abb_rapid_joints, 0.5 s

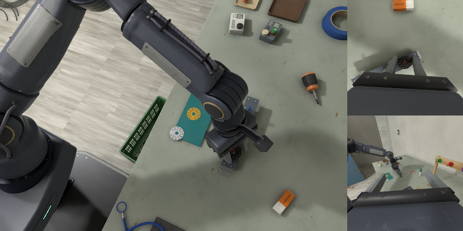R joints -9 -3 -5 135 92 46 43, 383 -38 337, 48 86 -15, 88 -48 3, 110. L joints -120 -48 -127 87 -57 49 161, 535 406 49, 29 -14 -95, -42 -91 0, 41. Torso joints 494. Camera 516 232 677, -25 29 -93, 88 46 -9
T_ROB_R: MoveAbsJ [-9.0,-2.8,-4.9,134.8,92.4,46.3,43.1], vmax, fine, tool0;
T_ROB_R: g_MoveTo 110.0;
T_ROB_L: MoveAbsJ [-119.6,-48.4,-126.8,87.1,-56.6,49.3,161.4], vmax, fine, tool0;
T_ROB_L: g_MoveTo 41.5;
Set_torso [494.3];

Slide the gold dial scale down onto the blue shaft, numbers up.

T_ROB_R: MoveAbsJ [-9.0,-2.9,-4.9,134.9,92.4,46.3,43.1], vmax, fine, tool0;
T_ROB_L: MoveAbsJ [-118.3,-45.9,-124.9,88.0,-54.8,50.3,161.3], vmax, fine, tool0;
T_ROB_L: g_MoveTo 32.0;
